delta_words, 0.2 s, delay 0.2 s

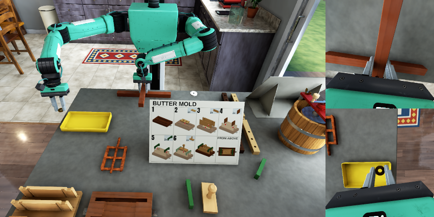R -486 619 703, 3 97 -25, -99 0 -14, 25. L -109 717 997, -1 100 0, -100 -1 2, 29. Base. Camera 787, 1 65 76, 100 -2 0

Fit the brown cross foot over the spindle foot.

R right 0 tipaway 0 close 25 L down 10 away 1 tipaway 0 close 29 B500500500
